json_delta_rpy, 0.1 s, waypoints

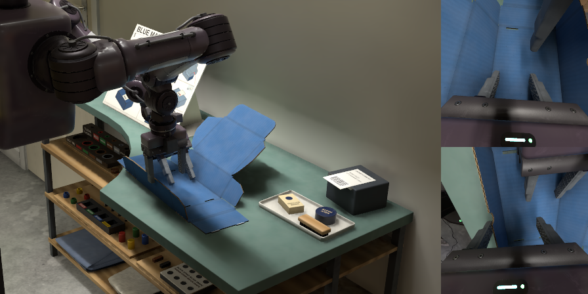R 432 -27 67, 7 -1 -100, 99 -14 7, 81. L 507 7 18, -9 -68 -73, -99 14 -1, 55. Base. Camera -607 -1423 901, 60 69 -40, 76 -65 3

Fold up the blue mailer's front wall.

{"right": {"position": {"x": 33.2, "y": -4.6, "z": -4.3}, "rotation": {"roll": -0.3, "pitch": -0.9, "yaw": 0.8}}, "left": {"position": {"x": -6.0, "y": 1.1, "z": -11.7}, "rotation": {"roll": 1.0, "pitch": 0.1, "yaw": 0.5}}, "base": {"forward": 0.3, "left": -0.2, "turn_left": -0.1}}
